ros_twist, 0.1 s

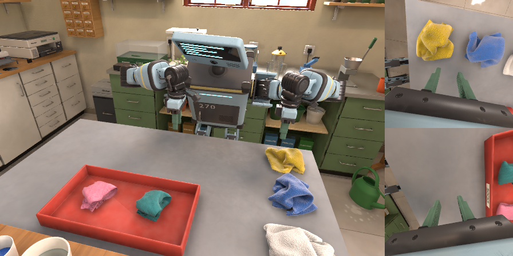R 522 -116 997, 1 -1 -100, 100 0 1, 40. L 482 311 994, -1 1 -100, 100 -7 -1, 40. Base. Camera 1348 124 1476, -85 -18 -50, -22 98 2

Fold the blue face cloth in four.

right_twist: {linear: {x: 0.000, y: 0.000, z: 0.000}, angular: {x: 0.00, y: 0.00, z: 0.00}}
right_gripper: {position: 0.040}
left_twist: {linear: {x: 0.029, y: 0.000, z: -0.041}, angular: {x: 0.09, y: -0.17, z: -0.44}}
left_gripper: {position: 0.043}
cmd_vel: {linear: {x: 0.000, y: 0.000}, angular: {z: 0.00}}
